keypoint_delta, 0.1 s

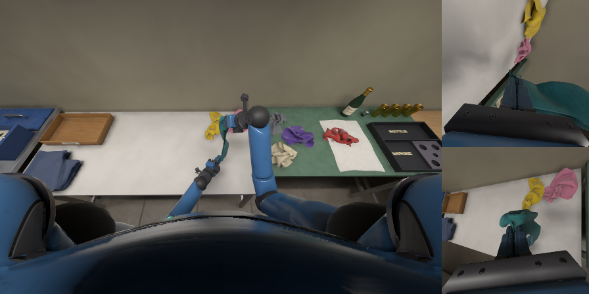R 28 535 433, -41 76 50, 91 30 29, 7. L -8 840 404, 45 33 83, -10 -90 41, 7. Base. Head 0 60. Camera 950, 0 87 50, 100 0 0

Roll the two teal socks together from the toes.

R500497498502501503502501502 L500496501505502496499491504 B500500500
